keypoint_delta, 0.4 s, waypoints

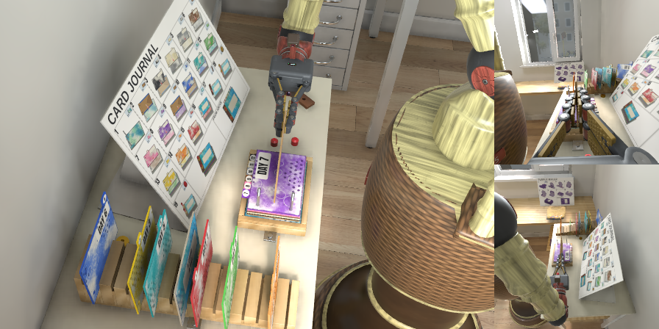R 118 967 912, -13 0 -99, -99 1 13, 2. Camera 1876, 3 77 64, 100 -5 0

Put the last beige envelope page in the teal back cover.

R499494499495501501504505500
